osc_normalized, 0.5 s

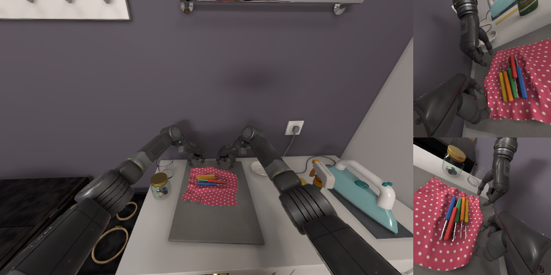R 666 -66 273, 0 0 -100, 38 93 0, 22, tips 15 21 124, 15 73 126, 7 44 74, -10 40 66, -22 39 60. L 673 77 273, 0 -1 -100, -45 89 -1, 21, tips 15 -22 124, 15 -73 126, 6 -43 74, -10 -40 66, -21 -40 59. Base. Camera 124 4 745, 87 4 -49, 4 -100 0

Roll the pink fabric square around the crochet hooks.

[-0.003, -0.002, -0.085, 0.013, 0.002, 0.014, 0.53, 0.000, 0.000, 0.000, 0.000, 0.000, 0.000, 0.000, 0.000, 0.000, 0.000, 0.000, 0.000, 0.000, 0.000, 0.000, 0.002, 0.002, -0.088, 0.002, -0.001, -0.010, 0.54, 0.000, 0.000, 0.000, 0.000, 0.000, 0.000, 0.000, 0.000, 0.000, 0.000, 0.000, 0.000, 0.000, 0.000, 0.000, 0.000, 0.000, 0.000]
